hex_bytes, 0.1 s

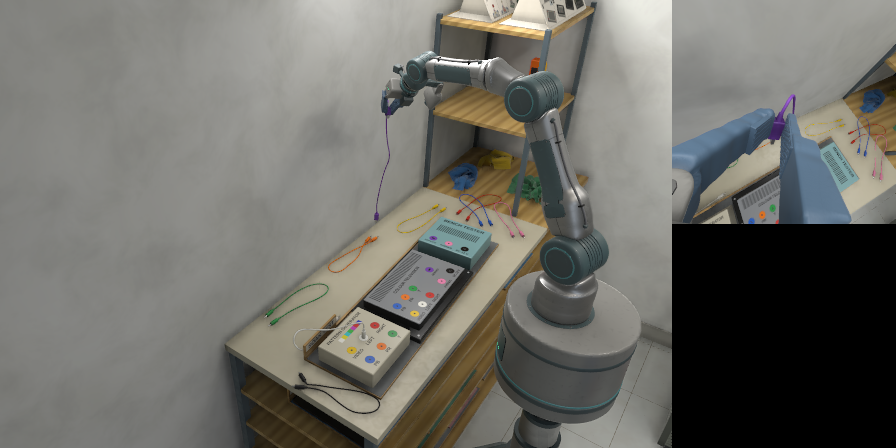R 168 712 1760, -30 74 60, 95 18 26, 13. Base. Camera 1325, -1 55 83, 100 2 0

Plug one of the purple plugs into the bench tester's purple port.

800800800800800800FFF800800800
